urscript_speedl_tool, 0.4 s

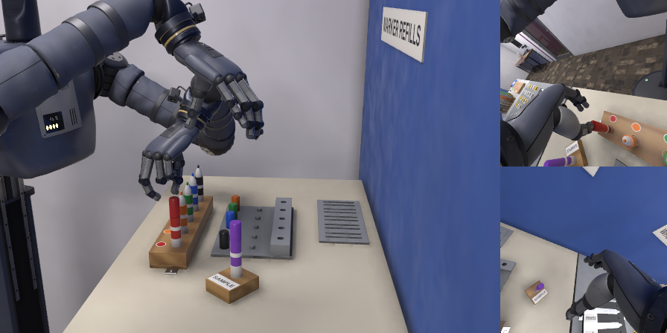R -45 194 820, 0 100 0, 92 0 -39, 96, tips 15 -12 123, 21 106 124, 4 106 125, -13 107 122, -28 104 102. L -169 357 967, 0 100 -3, 76 2 65, 29, tips 14 -25 125, 23 -69 125, 7 -69 125, -10 -40 66, -22 -39 59. Base. Camera 517, 0 31 95, 100 1 0

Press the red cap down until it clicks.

speedl(in_tool([0.000, 0.000, 0.000, 0.00, 0.00, 0.00]), a=5) # right
rq_move(0) # right
set_thumb([0.000, 0.000, 0.000]) # right
set_index([0.000, 0.000, 0.000]) # right
set_middle([0.000, 0.000, 0.000]) # right
set_ring([0.000, 0.000, 0.000]) # right
set_little([0.000, 0.000, 0.000]) # right
speedl(in_tool([0.002, -0.006, 0.034, 0.00, 0.00, 0.00]), a=5) # left
rq_move(178) # left
set_thumb([0.000, 0.000, 0.000]) # left
set_index([0.000, 0.000, 0.000]) # left
set_middle([0.000, 0.000, 0.000]) # left
set_ring([0.000, 0.000, 0.000]) # left
set_little([0.000, 0.000, 0.000]) # left
set_base([0.000, 0.000, 0.000])
